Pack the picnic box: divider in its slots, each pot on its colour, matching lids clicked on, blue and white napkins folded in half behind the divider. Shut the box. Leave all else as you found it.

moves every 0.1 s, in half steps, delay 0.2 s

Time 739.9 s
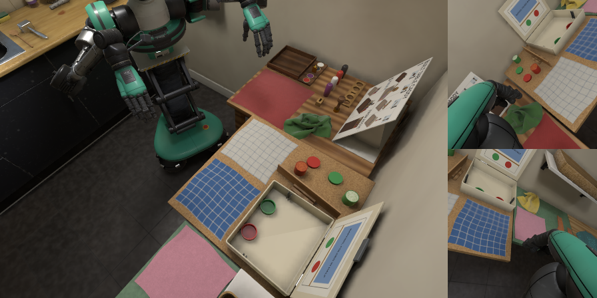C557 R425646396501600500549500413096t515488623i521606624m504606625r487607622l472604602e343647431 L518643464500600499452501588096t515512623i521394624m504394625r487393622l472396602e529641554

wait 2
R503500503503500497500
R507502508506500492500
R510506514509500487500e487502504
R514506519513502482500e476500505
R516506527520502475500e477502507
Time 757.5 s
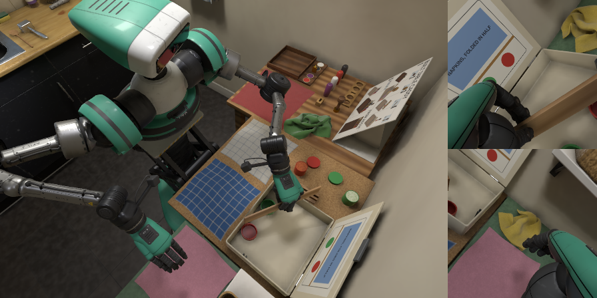C557 R447679290500600500576500435096t515488623i521606624m504606625r487607622l472604602e346615321 L533695322504600492454509588000t516463624i523448625m508448625r490457556l478458551e537670429

L471500473500460500500t503473488m499514492
L469502472501462498500
L466510468502466499500m500512493
L471510473500476500500m502510494e474496453
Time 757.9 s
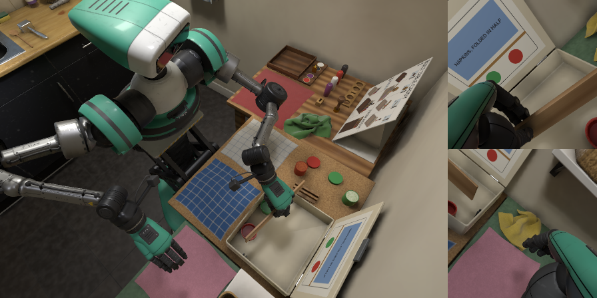C557 R447679290500600500576500435096t515488623i521606624m504606625r487607622l472604602e346615321 L527695316506600493431509572000t515463624i522448625m503449625r490457556l478458551e532671417

L486506487
hold
Lt501473488m500512493
hold
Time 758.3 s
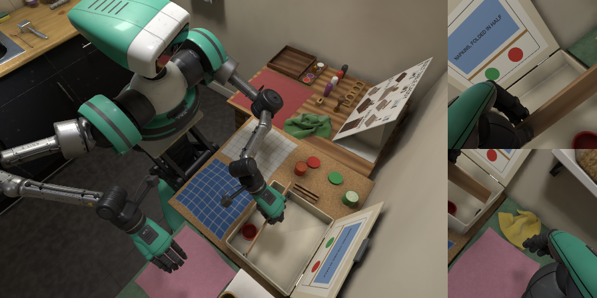C557 R447679290500600500576500435096t515488623i521606624m504606625r487607622l472604602e346615321 L523697313507600494424509564000t516463624i523447625m505448625r490457556l478458551e528670411

hold
L499510498506506498500m503510495
L501522498510512497500
L501524498508510498500
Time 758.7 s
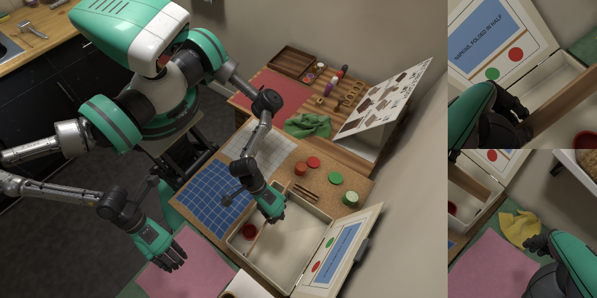C557 R447679290500600500576500435096t515488623i521606624m504606625r487607622l472604602e346615321 L523698313507600495425508565000t516463624i522447625m502449624r490457556l478458551e528670411

L499520496504506499500t500473488m502512493
L497516497501504502500
L498514499497502503500
L500516500497500503500
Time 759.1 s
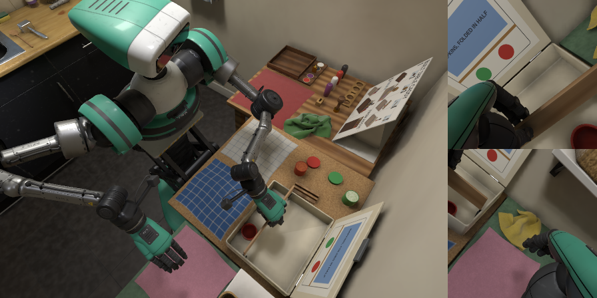C557 R447679290500600500576500435096t515488623i521606624m504606625r487607622l472604602e346615321 L523702312507600499429506570000t516463624i523447625m506448625r490457556l478458551e528671411

L501520502497500503500
L501522502
L501524502
L501526502
